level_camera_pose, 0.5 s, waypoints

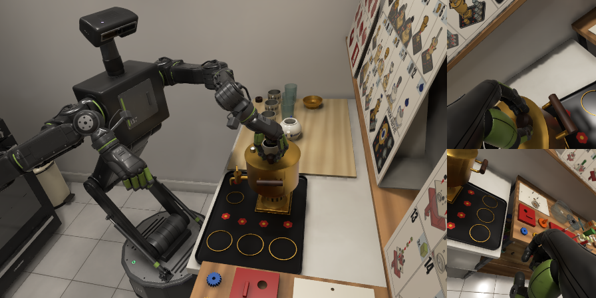R -301 571 688, 0 100 0, 83 0 -55, 8, tips 17 31 106, 18 64 108, 7 43 74, -10 41 66, -22 39 60. L 71 576 784, -1 100 1, -99 -1 14, 20, tips 16 -31 124, 24 -65 126, 7 -67 125, -10 -40 64, -21 -39 58. Base. Camera 827, -7 56 82, 99 12 0
R425643422500600500583500445008t500500500i500500500m500500500r500500500l500500500 L518644446499600501401499514020t500500500i500500500m500500500r500500500l500500500 B500500500

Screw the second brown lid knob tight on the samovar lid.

Rt499500501 L518644447499600502457498590005t499493499i499502499m500504499r500500495l501499496
